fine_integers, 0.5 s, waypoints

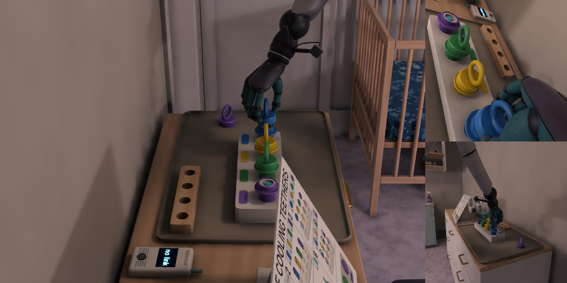R 555 -69 119, 0 0 -100, 76 65 0, 42, tips 15 18 124, 21 76 125, 4 75 126, -12 68 122, -28 70 110. Base. Camera 665 1368 839, 2 -87 -48, -100 0 -4
55487,-6894,11949,-13217,-28467,3,4208,1506,1816,12407,2100,7576,12540,406,7473,12551,-1229,6758,12189,-2771,6974,10959,0,0,0

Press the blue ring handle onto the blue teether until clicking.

55087,-6494,11149,-12887,-30469,788,2734,1819,5707,11045,2015,5121,11840,450,5790,11966,-1230,6753,12192,-2762,6960,10958,-43,37,0
